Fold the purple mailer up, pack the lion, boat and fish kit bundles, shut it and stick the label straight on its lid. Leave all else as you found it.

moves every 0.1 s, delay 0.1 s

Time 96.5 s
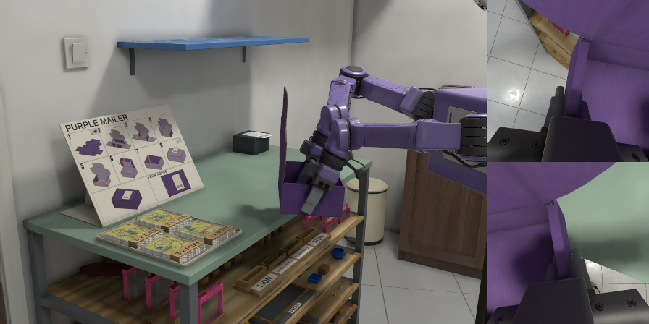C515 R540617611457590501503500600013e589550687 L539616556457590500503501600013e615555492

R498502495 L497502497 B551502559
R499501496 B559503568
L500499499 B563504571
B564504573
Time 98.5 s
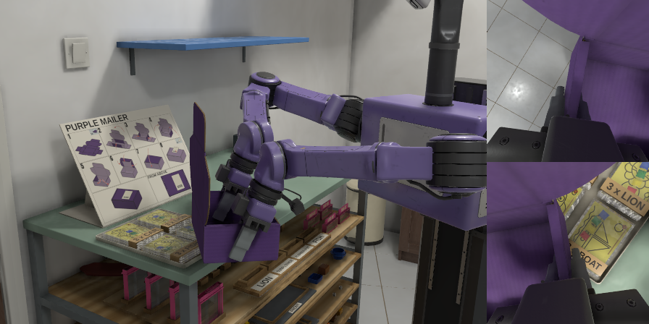C515 R483617549458590492482500598013e516550634 L493617494458591492482500598013e582555448

L499499502 B517499418
B518499416
R501500500 B518499416
B517499415
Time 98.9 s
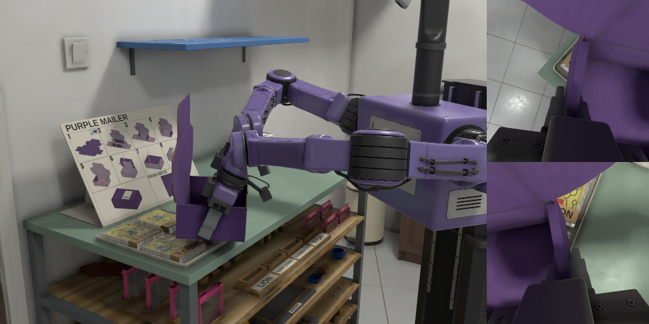C515 R479617578457590502505500600013e530550654 L476617523458591502505501600013e552555458

B517499416
B517499419
B516499424
B514499429
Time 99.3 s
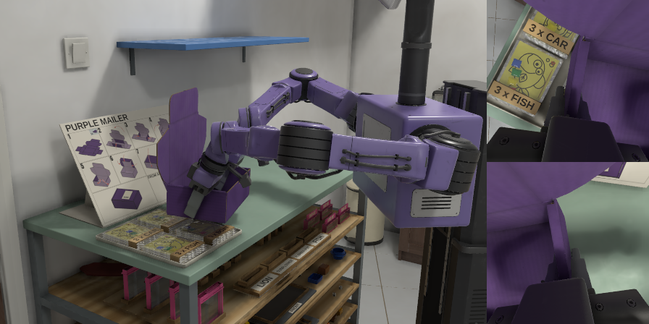C515 R482617609459590512529500596013e550550670 L466617556459591512529501596013e525555475

B513499436
B512499444
L501498500 B510500453
B508500462
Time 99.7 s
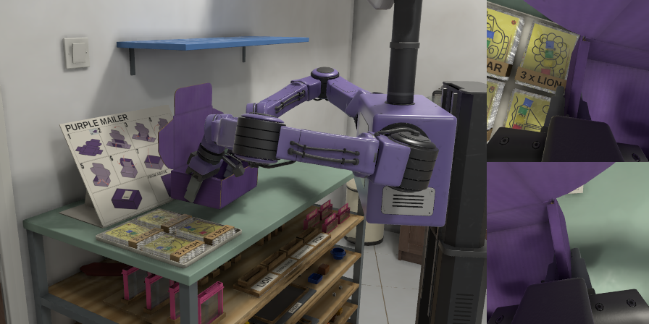C515 R490617632462590520546500589013e569550680 L465617583462591519546501589013e506555492

R500499497 B506500472
B504500482
R499499497 L500499499 B502500492
hold
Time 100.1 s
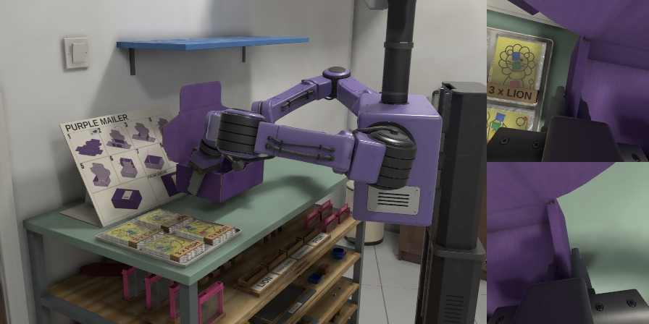C515 R495617642464590523554500584013e578550683 L465617596464591522554501584013e499555502

hold
L501499500
hold
hold
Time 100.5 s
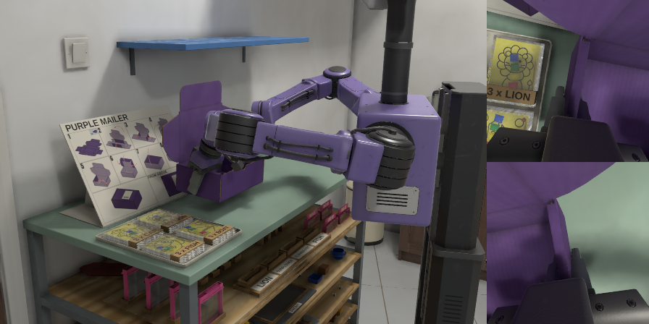C515 R495617642464590523554500584013e577550683 L465617596464591523554500584013e498555502

R490509503 L491508505
R481520507 L482519508500500500500
R475531509500499500500 L477530510
R477535509 L479535510e500523516
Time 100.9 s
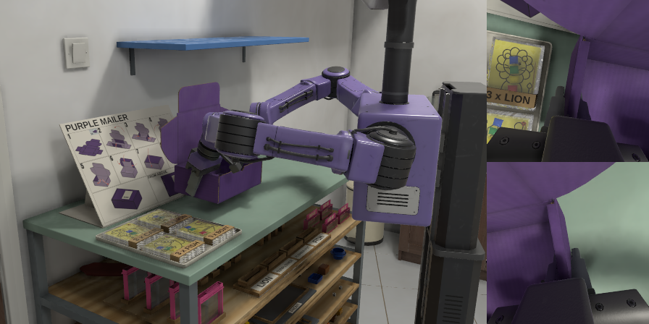C515 R493620643464591523554500584013e575550682 L463619597464591522554501584013e498557503

R485530506 L487529507e500521511
R493521502 L495521504
R498511500 L500511501
L501505501
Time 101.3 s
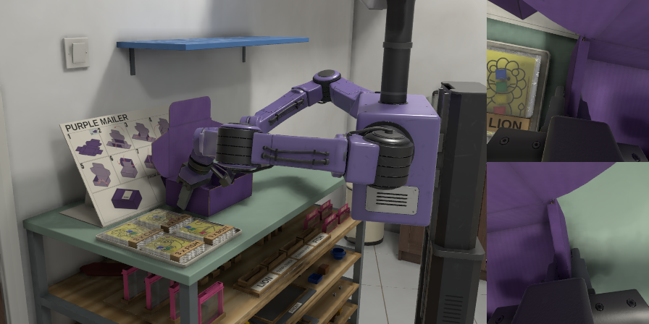C515 R487630646464591523554500584013e570553680 L457630599464591522554501584013e498563508

L501502502
R500504500
hold
hold
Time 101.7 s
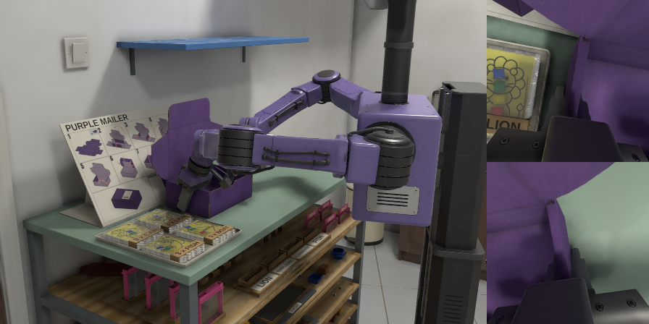C515 R487631646465591523554500584013e569553680 L457631599465591521554501584013e499564508

R500501500500500501510 L501500502501501501510
R501496499500500501521 L502494502501501501522
R506475497 L506473498
R511452493501500501520e516487503 L510451492500500501519e499474485
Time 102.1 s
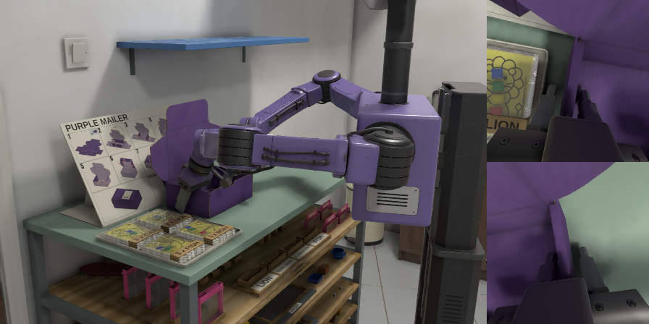C515 R487630645465591522554500584034e570553680 L458630599465591522554501584035e499564508

R515436485500500499500e515480501 L513436484499499500500e501466480
R514437475500500496521e503475494 L513437475497499499521e503466477
R506452459500500490500e477467479 L505452458492499495500e503470472
R497469443499500485518e454463463 L495469440487499492518e504477468
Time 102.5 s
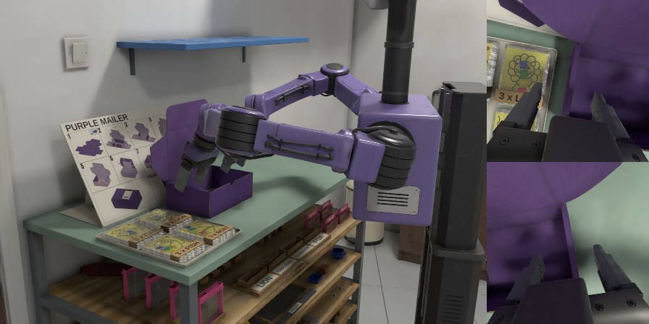C515 R491611640466591522554499584075e574547681 L462610594465591520554502584076e499554502

R490481430499501481500e441463450 L488481427484499490500e504483465
R488487424499501482500e440470442 L486486422484499491500e505488463
R487492424499500487500e446479441 L485491422489499494500e506494456
R485498425e454488443 L484497425e508501449
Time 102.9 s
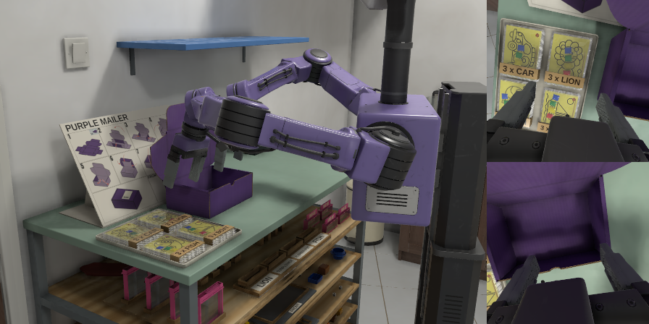C515 R488604617485596522553489584094e557535666 L458603570474596504554511584094e500547490

R483502426e459495443 L482501425497499498500e511507444
R481504425e463500441 L480504425e514511444
R480505425e467504439 L479505424e517512446
R480505425e471507436 L480505423e521513449
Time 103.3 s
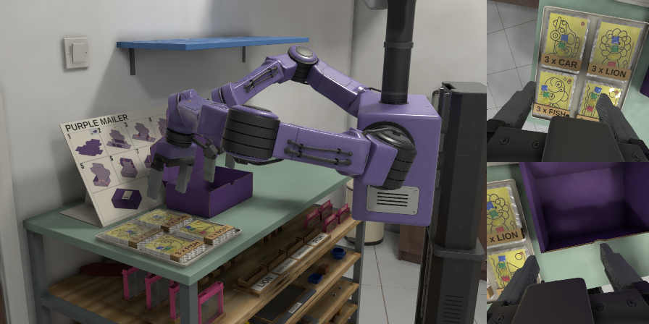C515 R482604592489597522553487584094e542532646 L452603545475597501553513584094e503548472

R481504425e476511434 L481504424e522513452
R482508428e480516434 L482507427e523514458
R484525439499499501500e483525443 L484525439500499500500e519518467
R487543455e485532456 L488542454e513521477
